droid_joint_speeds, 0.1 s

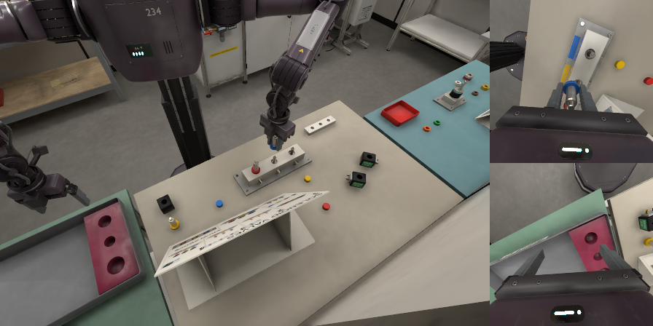R joints 113 61 -129 108 -69 5 134, 440 -322 1003, 0 0 -100, 0 100 0, 110. L joints 95 86 -115 129 -74 -12 74, 313 334 970, 0 -1 -100, 83 55 0, 31. Torso joints 836. Base. Camera 834 143 1620, -58 9 -81, 18 98 -2

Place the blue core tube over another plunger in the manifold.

[0.00, 0.01, 0.00, 0.01, 0.00, 0.00, 0.00, 0.00, -0.08, 0.47, 0.15, -0.19, 0.01, 0.06, 1.14, 1.00, 0.000, 0.000, 0.000, 0.00]
